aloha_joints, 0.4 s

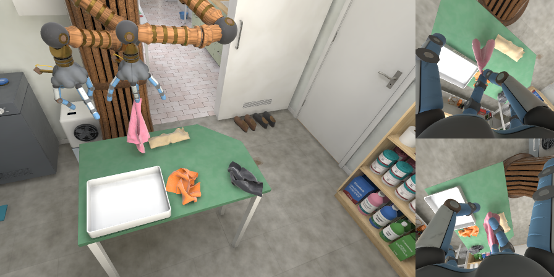R joints -84 51 98 135 -56 -111 -165, 455 -165 1215, 0 0 -100, -47 88 0, 36, tips 0 -28 179, 142 0 161, 0 28 179, -146 0 157. L joints 41 68 -99 128 66 -96 78, 479 70 1224, 0 0 -100, -98 17 0, 0, tips 0 8 181, 115 0 177, -1 -6 182, -115 0 177. Torso joints 676. Base. Camera 1378 15 1860, -64 30 -70, 34 94 9
[0.709, 1.184, -1.736, 2.231, 1.161, -1.684, 1.355, 0.00, 0.000, 0.008, 0.181, 0.115, 0.000, 0.177, -0.001, -0.006, 0.182, -0.115, 0.000, 0.177, -1.464, 0.892, 1.706, 2.354, -0.977, -1.945, -2.880, 0.18, 0.000, -0.028, 0.179, 0.142, 0.000, 0.161, 0.000, 0.028, 0.179, -0.146, 0.000, 0.157, 0.676, 0.000, 0.000, 0.000]

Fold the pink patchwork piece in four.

[0.708, 1.189, -1.729, 2.234, 1.170, -1.684, 1.340, 0.00, 0.000, -0.013, 0.168, 0.115, 0.000, 0.177, 0.000, 0.023, 0.165, -0.116, 0.000, 0.177, -1.463, 0.869, 1.708, 2.363, -0.933, -1.960, -2.846, 0.13, 0.000, -0.023, 0.177, 0.144, 0.000, 0.159, 0.000, 0.018, 0.175, -0.144, 0.000, 0.159, 0.675, 0.000, 0.000, 0.000]
